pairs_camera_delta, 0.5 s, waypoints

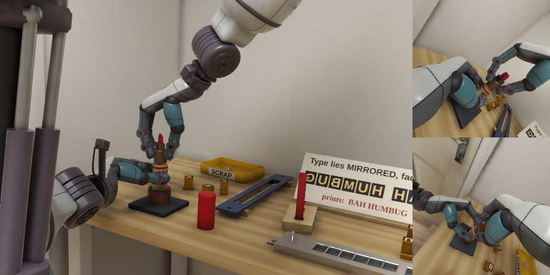R -101 29 998, -4 98 21, -86 -14 50, 19, tips 21 38 153, 34 77 154, 8 77 154. L -112 83 1005, 81 9 57, 55 19 -81, 27, tips 21 -33 153, 29 -80 155, 5 -81 155. Base. Camera 366, 5 -98 -20

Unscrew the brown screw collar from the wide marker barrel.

R: position x=-1 y=-1 z=+0 rotation rx=+1.6 ry=-46.7 rz=-9.7 grip=+2 thumb thumb_x=+0 thumb_y=-1 thumb_z=+0 index index_x=+0 index_y=+1 index_z=+0 middle middle_x=+0 middle_y=+1 middle_z=+0 | L: position x=+0 y=+0 z=+0 rotation rx=-0.1 ry=+0.2 rz=-0.1 grip=-15 thumb thumb_x=+3 thumb_y=-30 thumb_z=-10 index index_x=+0 index_y=+22 index_z=-8 middle middle_x=+0 middle_y=+10 middle_z=-4 | base forward=+0 left=+0 turn_left=+0.0
